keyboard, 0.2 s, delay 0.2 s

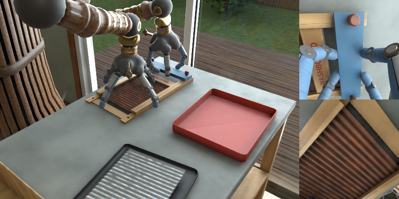R -79 622 1007, -3 100 -3, -74 0 67, 195, tips 0 -137 159, 138 0 162, 0 138 162, -138 0 161. L 80 592 1189, 12 98 14, -4 -13 99, 64, tips 0 44 178, 42 -3 177, 3 -40 177, -45 5 177. Base. Camera 638, 0 54 84, 100 0 0

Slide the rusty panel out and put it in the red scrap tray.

R> a8 f1 s10 k1 L> x15
